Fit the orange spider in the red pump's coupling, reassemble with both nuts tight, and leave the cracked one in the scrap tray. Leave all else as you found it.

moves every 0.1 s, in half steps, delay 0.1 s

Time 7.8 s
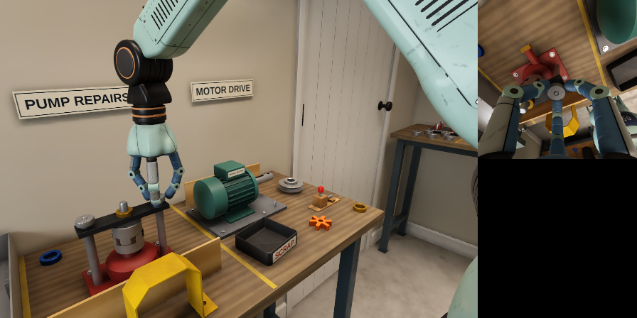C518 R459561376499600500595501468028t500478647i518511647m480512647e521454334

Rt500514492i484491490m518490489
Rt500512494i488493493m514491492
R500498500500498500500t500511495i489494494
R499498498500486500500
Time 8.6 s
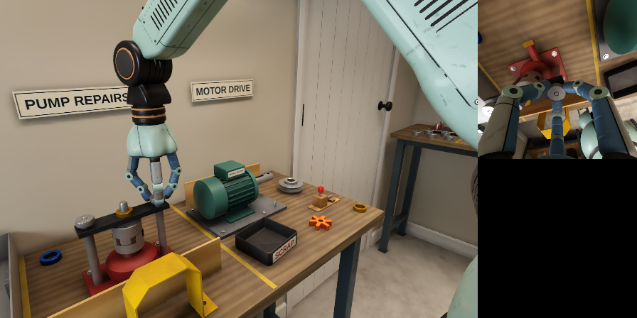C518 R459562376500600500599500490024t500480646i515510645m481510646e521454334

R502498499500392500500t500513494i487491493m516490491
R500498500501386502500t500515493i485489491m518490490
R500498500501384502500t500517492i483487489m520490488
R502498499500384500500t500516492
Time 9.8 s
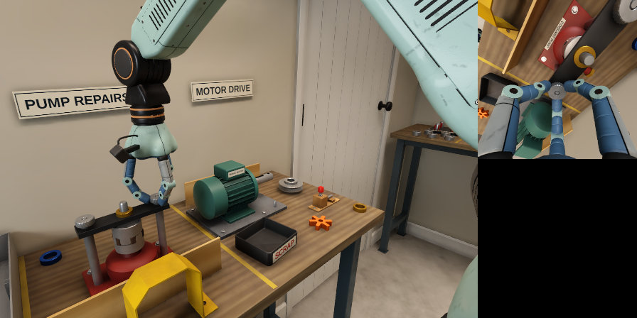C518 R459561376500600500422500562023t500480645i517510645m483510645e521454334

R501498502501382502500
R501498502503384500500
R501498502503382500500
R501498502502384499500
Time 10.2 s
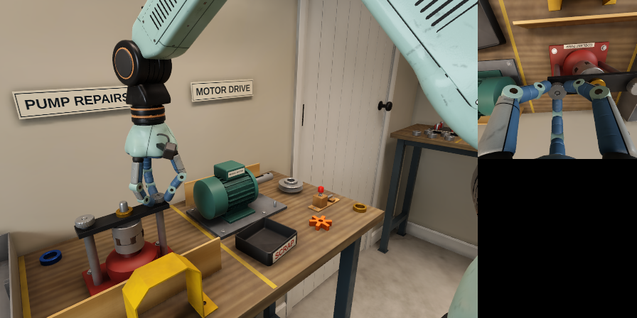C518 R459561376500600500402500478023t500480645i517510645m483510645e521454334

R501498502502382499500i483486489m520490489
R501498502501382502500
R501498502501382502500t500512495i487489492m516493492
R501498502503382500500t500504499i495496498m505497498
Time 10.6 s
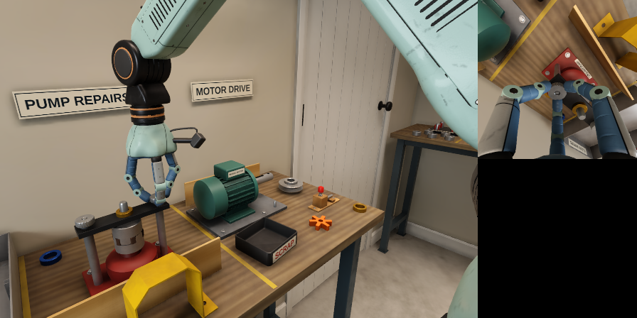C518 R459561376500600500445500416023t500480645i516510645m483510645e521454334

R500498500502400499500t500499500i501501500m499500500
R500498500500482500500t500497500i502502500m498501500
R500500500498568501500
R500500500498610501500
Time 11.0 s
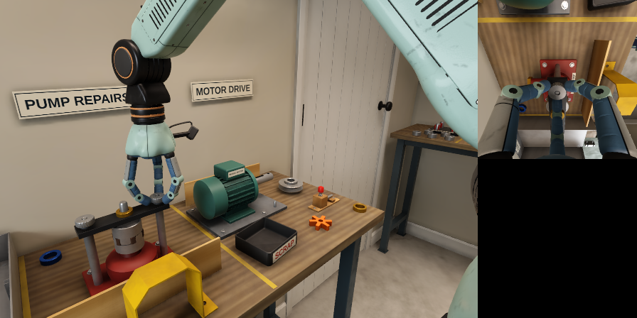C518 R459561376500600500511500401028t500478646i518511646m481511646e521454334

R500500500499618498500
R500500500499618498500
R500502500499616498500
R500500500498618501500
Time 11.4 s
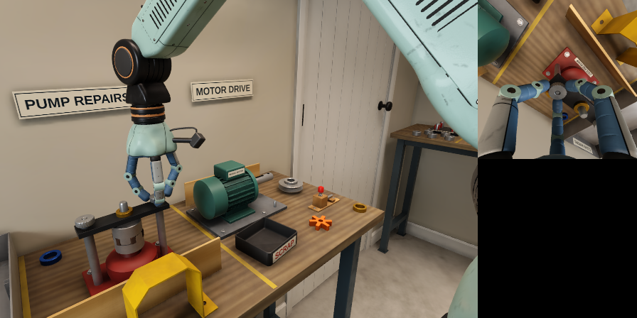C518 R459561376500600500432500427030t500477645i519512645m480512646e521454334

R500500500498620501500
R501500502499618498500
R500500500499620498500
R498500501500618500500
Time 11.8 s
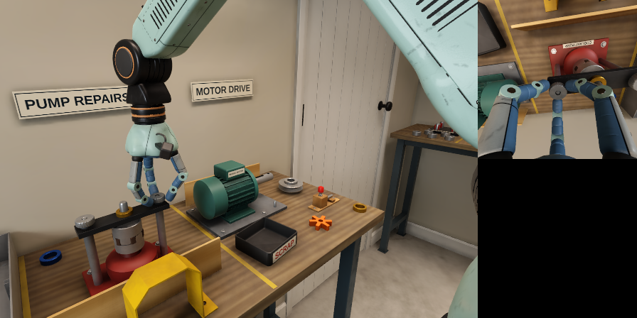C518 R459561376500600500400500496030t500477645i519512645m480512646e521454334

R500500500498616501500
R500500500498616501500
R500500500499620498500i501500500m499500500
R500500500499620498500
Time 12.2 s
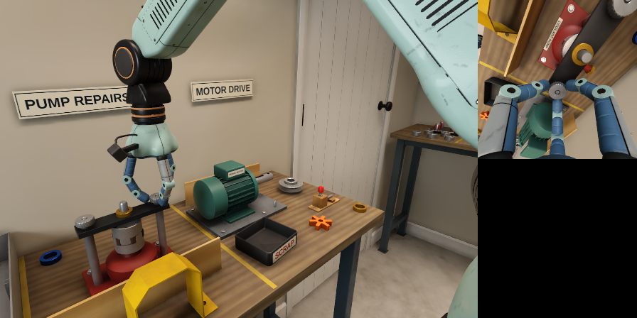C518 R459561376500600500443500582030t500477645i519512645m480512646e521454334

R500500500500618500500
R500500500498618501500t500499500
R500500500498618501500
R500500500500618500500t500498501i501500501
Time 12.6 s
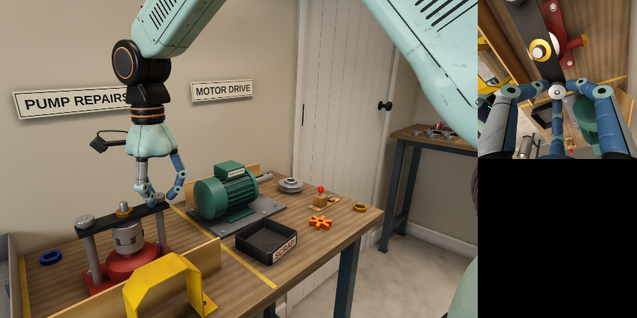C518 R459561376500600500518500598031t500477645i520512645m479512646e521454334

R500500500500616500500m499501501
R500500500499616498500i501500501
R500500500497618500500t500504501i497498501m503498501
R500500500500616500500
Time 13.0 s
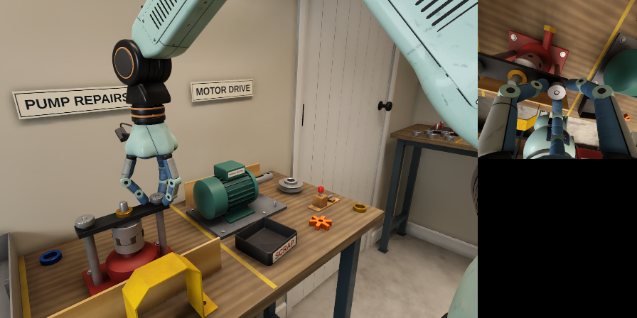C518 R459561376500600500588500547033t500475646i521513646m479512646e521454334

R500498500500608500500t500505500i496497500m504498500
R500500500500568500500t500505498i493496497m507496497
R500500500500516500500t500511494i486492492m515491492
R500500500500454500500t500515492i481490489m520488488
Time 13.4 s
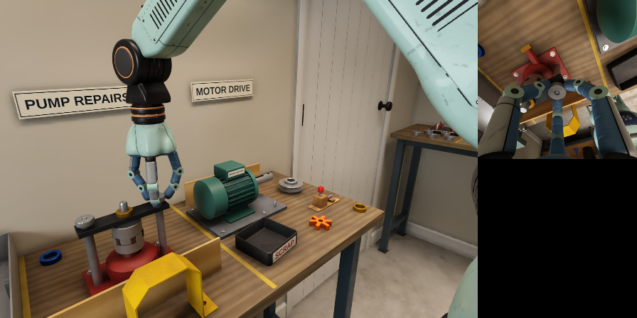C518 R459561376500600500594500465026t500479647i518510647m482511647e521454334

R500500500500406500500t500516492i481490489m520488488
R500498500500386500500t500516492i481488488m521488487
R500498500501384502500i481488488
R500498500501382502500
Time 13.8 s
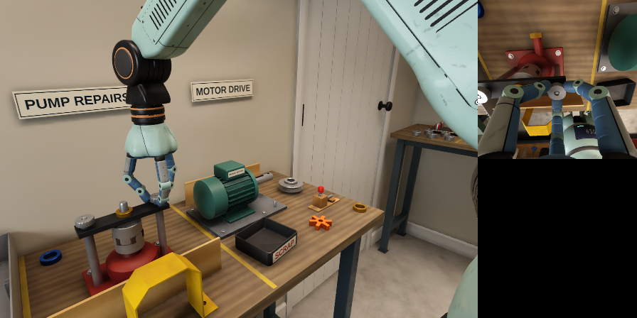C518 R459561376500600500598500521023t500480646i516510646m482510646e521454334

R500498500503380500500
R500498500503380500500
R503498500500382500500
R503498500500384500500
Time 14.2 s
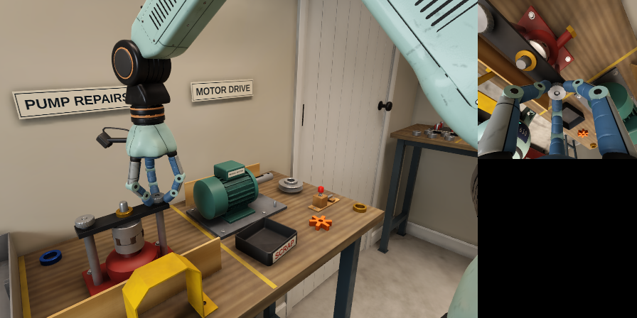C518 R458561376500600500553500585023t500480646i516510645m483509646e521454334

R501498502500382500500
R503498500503380500500
R503498500503382500500
R501498502500382500500
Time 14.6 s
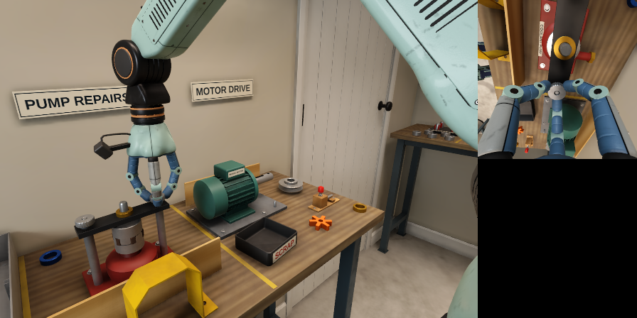C518 R458561376500600500468500595023t500480646i517509646m483509645e521454334

R501498502500382500500
R501498502501382502500
R501498502503384500500
R501498502503384500500
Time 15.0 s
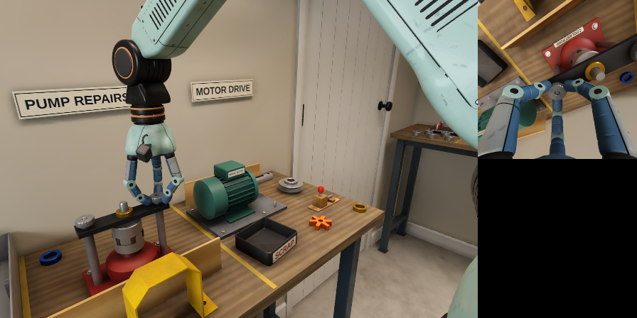C518 R458561376500600500403500523023t500480646i517509646m483510646e521454334

R501498502502380499500
R501498502500382500500
R501498502500384500500
R501498502501384502500
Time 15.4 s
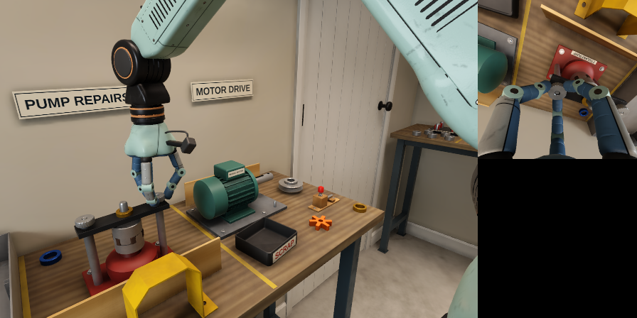C518 R459561375500600500421500438023t500480646i517510646m483510646e521454334

R501498502501382502500t500512495i485491492m516490492
R501498502503382500500t500504499i495497498m506497498
R501498502503392500500t500499500i501500500m500501500
R500498500500432500500t500497500i503501500m498501499
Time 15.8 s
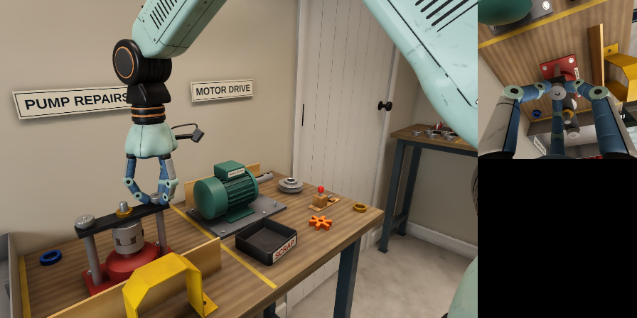C518 R459561376500600500498500400024t500480646i516510646m482510646e521454334

R500500500500476500500t500497499m498501499
Ri502501500
R500500500t500499500
R500500500500508500500i501500500
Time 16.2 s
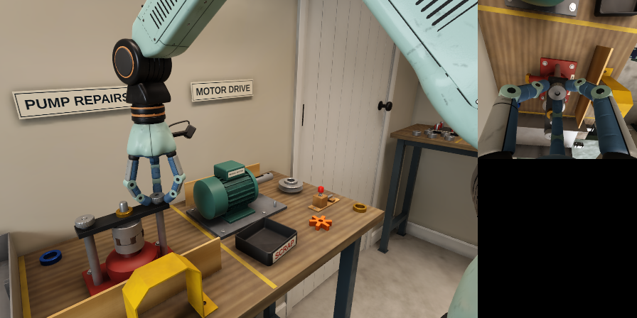C518 R459561376500600500529500404030t500477645i519512646m480512646e521454334

R500500500500550500500t500499500i502501500m499501500
R500500500499594498500t500498501m499501501
R500500500497614500500m499501501
R500500500498616501500i501501501m499501501
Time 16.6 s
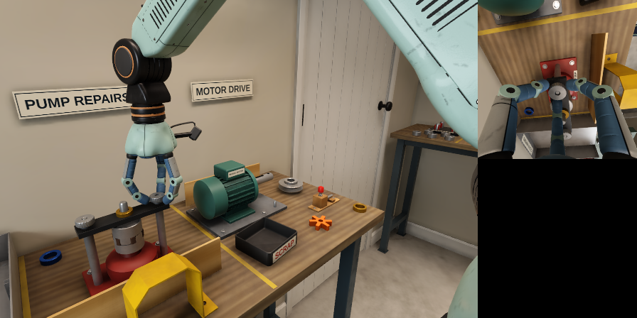C518 R459561376500600500492500400033t500476646i521512646m479512646e521454334

R500500500500620500500t500499500
R500500500499620498500
R500500500499618498500
R500500500500616500500
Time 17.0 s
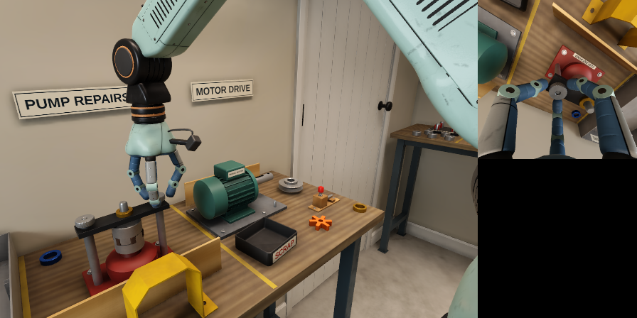C518 R459561376500600500417500444036t500474646i522513647m478513647e521454334

R500500500498618501500
R500500500498620501500
R500500500499616498500
R500500500499616498500
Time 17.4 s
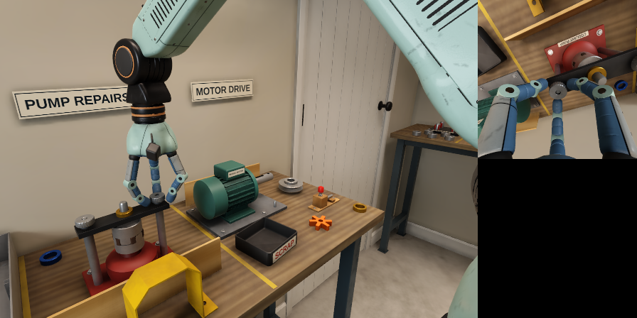C518 R459561376500600500402500519036t500474646i522513647m478513647e521454334

R500500500498616501500
R500500500498616501500
R500500500500620500500
R500500500499620498500
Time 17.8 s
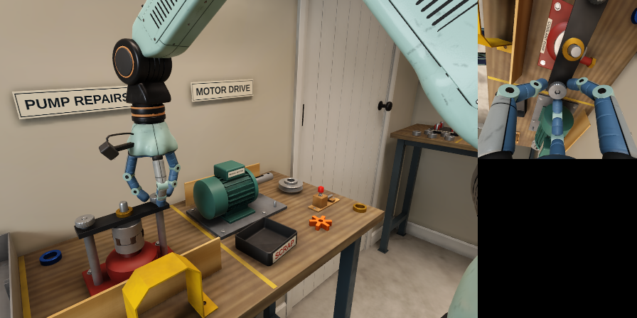C518 R459561376500600500462500593036t500474646i522513647m478513647e521454334

R500500500498616501500
R500500500498618501500
R500500500499616498500
R500500500499618498500
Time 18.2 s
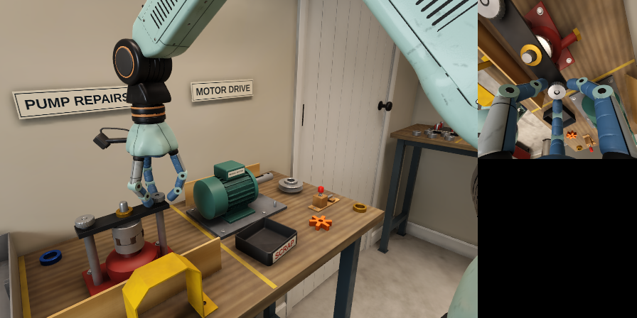C518 R459561376500600500550500587036t500474646i522513647m478513647e521454334

R500500500500618500500
R500500500500616500500t500504501i495497500m504497500
R500500500500618500500
R500500500500608500500t500505500i496497500m505497500
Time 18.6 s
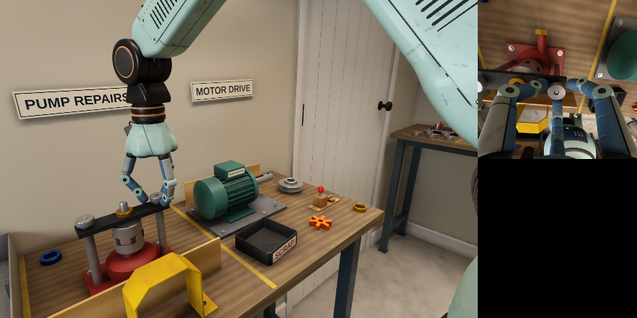C518 R459561376500600500599500515034t500475646i521513647m479513647e521454334

R500500500500566500500t500503499i497497499m504498499
R500500500500516500500t500509496i489493494m512493494
R500500500500454500500t500515493i482490489m518489489
R500498500500406500500t500512494i485492491m515490491
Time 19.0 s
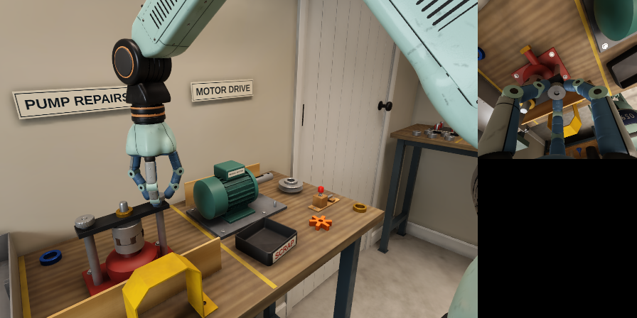C518 R459561376500600500594500466025t500479647i517510646m482511647e521454334

R500498500500386500500t500512494i485491492m516491491
R500498500500384500500t500514493i483490490m518490489
R500498500501382502500t500516493i481489489m521489488
R500498500501380502500t500517492i480488488m521488487
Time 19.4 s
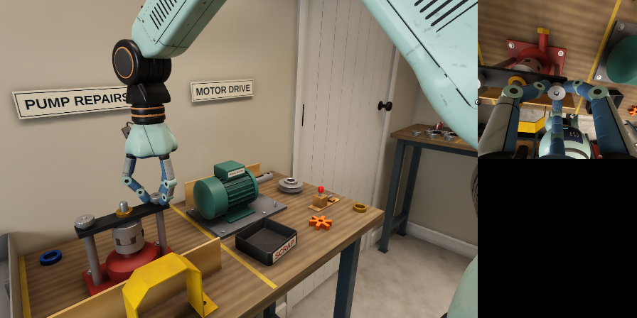C518 R459561376500600500591500542024t500479646i516509646m483510646e521454334

R502496499503380500500
R502498499502380499500
R502498499500380500500
R502498499500384500500
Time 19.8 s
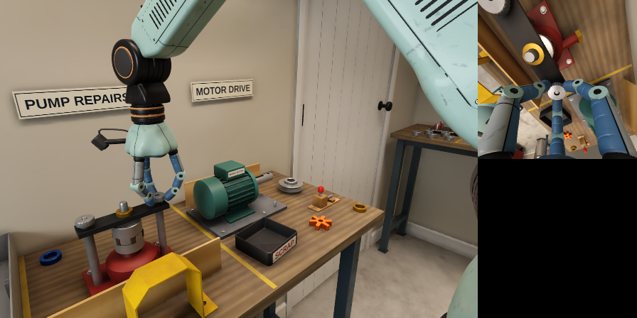C518 R458561376500600500523500597023t500480646i516509646m483510646e521454334

R503498500501384502500
R503498500501384502500
R503498500502380499500
R503498500502382499500
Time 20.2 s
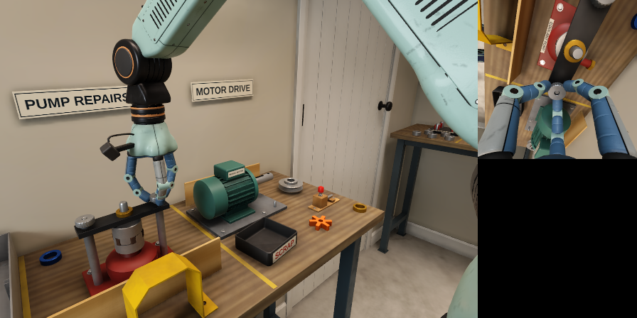C518 R458561376499600500439500579023t500480646i516509646m483510646e521454334

R501498502502382499500
R501498502501380502500
R501498502501382502500
R501498502503382500500
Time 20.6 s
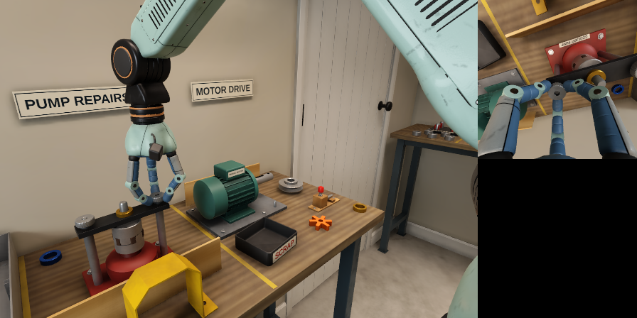C518 R458561375500600500400500501023t500480646i516510646m483510646e521454334

R501498502502382499500
R501498502502382499500
R501498502501382502500
R501496502501382502500t500512494i484491491m516490491
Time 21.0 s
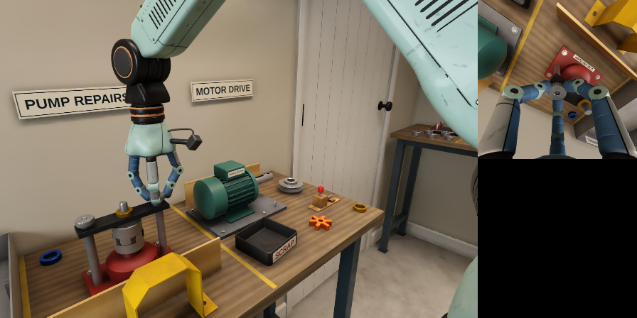C518 R459561375500600500436500423023t500480646i516510646m483510646e521454334

R500498503501382502500t500504499i494497498m506496498
R500498503501398502500t500499500i501500500m500501500
R500498500500484500500t500497500i503501500m498501500
R500500500500572500500t500496500i503501500m498501499
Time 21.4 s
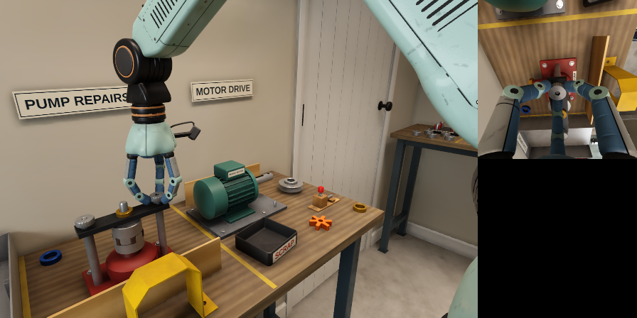C518 R459561376500600500516500401026t500480646i517511646m482511647e521454334

R500500500499610498500
R500500500499616498500t500499500
R500500500499618498500i502501500
R500500500500618500500t500499500m499501500
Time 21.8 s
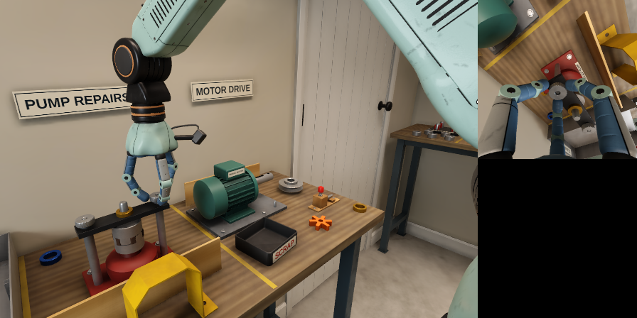C518 R459561376500600500450500413031t500476646i520512646m480512646e521454334

R500500500500618500500
R500500500498616501500i501500500m498501501
R500500500497618500500i501500500
R500500500497618500500t500499500
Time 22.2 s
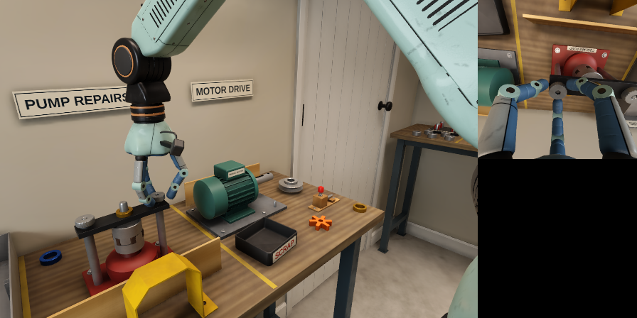C518 R459561376500600500401500485034t500475646i521513646m479513646e521454334

R500500500500616500500
R500500500500616500500
R500500500497618500500
R500500500497620500500
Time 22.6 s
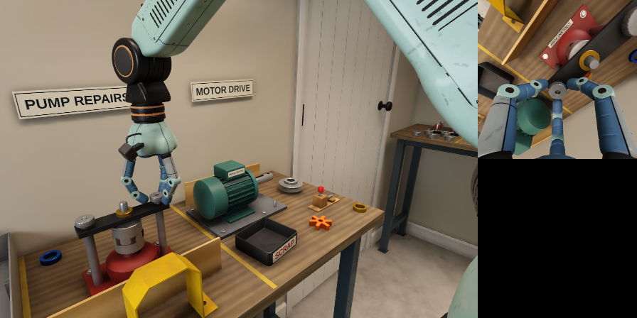C518 R459561376500600500426500567035t500474646i522513646m478513647e521454334

R500500500500620500500
R500500500500618500500
R500500500500618500500
R500500500499616498500
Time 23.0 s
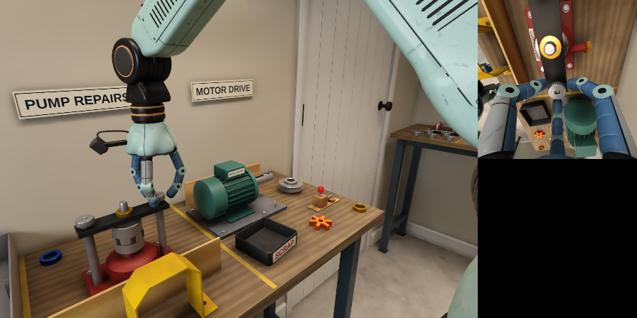C518 R459561376500600500508500600035t500474646i522513646m478513647e521454334

R500500500497618500500
R500500500498618501500
R500500500500618500500
R500500500500616500500t500504501i496498500m504497500
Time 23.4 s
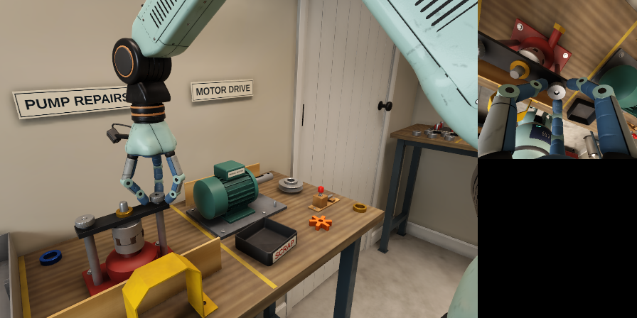C518 R459561376500600500583500556035t500474646i522513646m478513647e521454334

R500500500500616500500
R500500500499608498500t500504500i496498500m505497500
R500500500499566498500t500503499i497498499m503498499
R500500500500522500500t500509496i490494495m511493494
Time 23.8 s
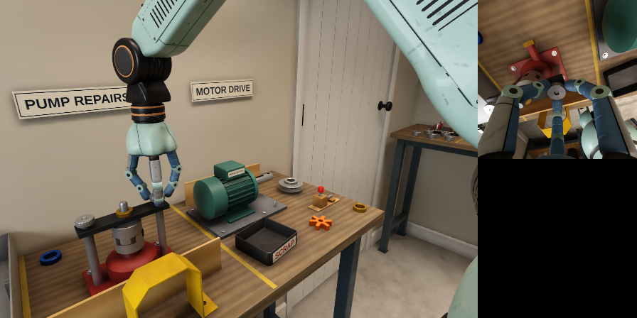C518 R459561376500600500598500482029t500477647i519511647m480511647e521454334

Rt500515493i483490490m519489489
Rt500512494i486492492m516491491
R500498500500492500500t500511495m515491492
R500498500500450500500i487493493
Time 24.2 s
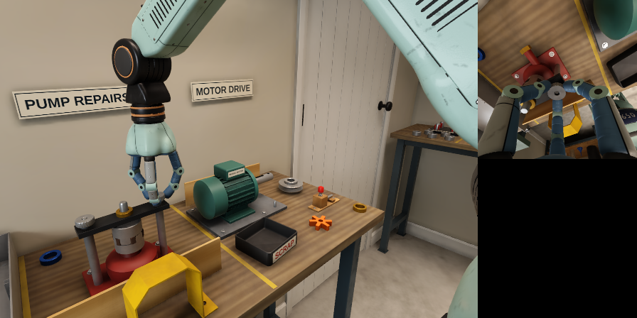C518 R459561376500600500593500464024t500480646i517510645m483510646e521454334

R500498500501406502500i487492493
R500498500501388502500t500512495i486491493m516491492
R500498500500384500500t500513494i484490491m518489490
R500498500502382499500t500515492i482489489m520488488
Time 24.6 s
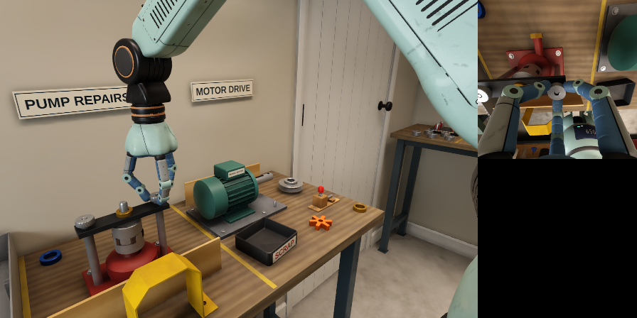C518 R459561376500600500598500521024t500480646i516510645m482510646e521454334

R500498500503382500500t500516492i481489488m521488487
R502498499501382502500
R502498499500382500500
R501498502500380500500
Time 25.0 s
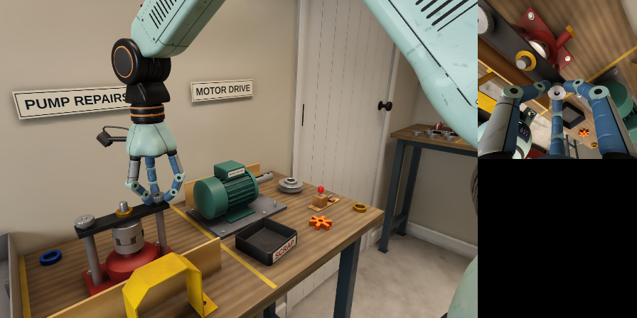C518 R459561376500600500545500589023t500480646i516510645m483510646e521454334

R503498500500380500500
R503498500501384502500
R503498500503382500500
R503498500502382499500
